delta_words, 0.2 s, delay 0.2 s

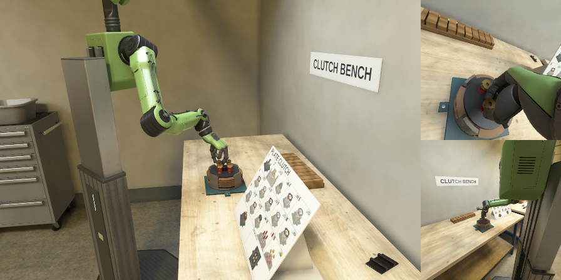R 12 535 1291, -7 100 5, 89 9 -46, 17, tips 15 31 124, 24 63 125, 6 63 125, -10 43 56. Base. Camera 646, -2 32 95, 100 5 0

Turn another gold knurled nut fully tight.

R left 5 away 3 tipaway 0 close 15t504533485i497482493m500484492r500500501 B500500500
